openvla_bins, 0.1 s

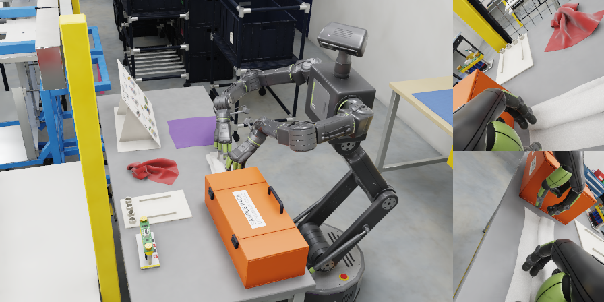R -1 12 2209, -4 85 52, 5 53 -85, 43, tips 15 18 124, 23 76 125, 7 76 125, -10 40 66, -21 39 60. L 40 82 2044, -7 84 54, 87 -22 45, 25, tips 15 -29 124, 24 -68 125, 6 -69 125, -10 -40 66, -21 -39 59. Base. Camera 1257, 3 -83 -55

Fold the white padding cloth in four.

128 128 128 128 128 128 114 128 128 128 128 128 128 128 128 128 128 128 128 128 128 128 128 128 128 128 128 128 79 128 128 128 128 128 128 128 128 128 128 129 129 128 128 128 128 128 128
